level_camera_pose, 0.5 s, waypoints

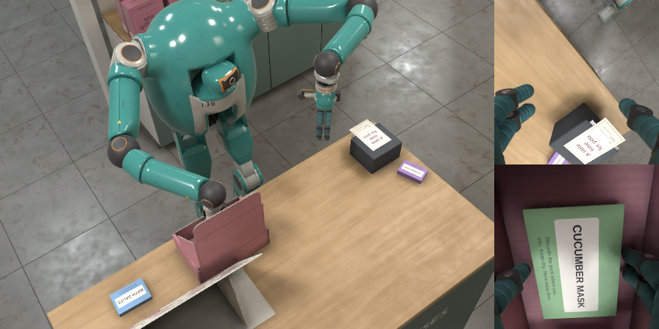R -182 1441 889, 0 100 0, 56 -1 -83, 100, tips 0 -60 145, 12 57 147, -12 59 147. L 138 1293 1204, 0 100 0, 16 0 99, 92, tips 0 56 145, 12 -54 147, -12 -54 147. Base. Camera 1459, -6 77 63, 100 8 0
R455860472500600500556499417100t500500500i500500500m500500500 L534823551500600500516500599092t500500500i500500500m500500500 B500500500

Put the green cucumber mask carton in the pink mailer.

R466861482500600500553500415104i500506499m500502500 L535823551500600500516500599093
